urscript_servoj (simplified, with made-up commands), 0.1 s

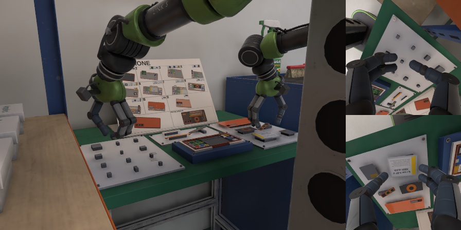R joints -21 -20 98 -33 -98 -58, 283 -204 58, 0 2 -100, 16 99 2, 65, tips 0 -42 146, 12 40 147, -12 40 147. L joints 16 -32 109 -14 -39 -158, 296 299 85, 0 0 -100, 87 50 0, 22, tips 0 20 129, 12 -20 131, -12 -19 131. Torso joints 824. Base. Camera -282 428 271, 87 -44 -23, -46 -89 -2
right: servoj([-0.3711, -0.3571, 1.7037, -0.5794, -1.7115, -1.0095])
right: rq_move(124)
right: set_thumb([0.000, -0.042, 0.146])
right: set_index([0.012, 0.040, 0.147])
right: set_middle([-0.012, 0.040, 0.147])
left: servoj([0.2749, -0.5541, 1.9009, -0.2522, -0.6782, -2.7514])
left: rq_move(210)
left: set_thumb([0.000, 0.020, 0.129])
left: set_index([0.012, -0.020, 0.131])
left: set_middle([-0.012, -0.019, 0.131])
set_torso([0.824])
set_base([0.000, 0.000, 0.0000])

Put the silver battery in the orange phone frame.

right: servoj([-0.3682, -0.3467, 1.6555, -0.5779, -1.6783, -0.9912])
right: rq_move(123)
right: set_middle([-0.012, 0.040, 0.146])
left: servoj([0.2741, -0.5539, 1.9008, -0.2535, -0.6788, -2.7496])
left: rq_move(209)
left: set_thumb([0.000, 0.020, 0.130])
